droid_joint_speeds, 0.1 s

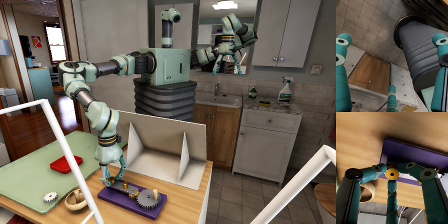R joints 79 79 -103 92 -116 78 157, 392 -544 63, 0 0 -100, 97 24 0, 26, tips 0 -19 147, 17 10 147, -21 12 146. L joints 119 36 -85 120 -99 120 -44, 359 134 406, 0 0 -100, 0 -100 0, 142, tips 0 82 147, 71 -41 147, -71 -41 147. Torso joints 474. Base. Camera 942 -725 526, -73 59 -34, 62 78 2

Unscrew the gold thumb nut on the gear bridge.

[0.00, 0.00, 0.00, 0.00, 0.00, 0.00, 0.00, 0.88, 0.000, 0.037, -0.017, -0.055, -0.022, -0.029, 0.045, -0.027, -0.020, 0.00, 0.00, 0.00, 0.00, 0.00, 0.00, 0.00, 0.00, 0.000, 0.000, 0.000, 0.000, 0.000, 0.000, 0.000, 0.000, 0.000, 0.000, 0.000, 0.000, 0.00]
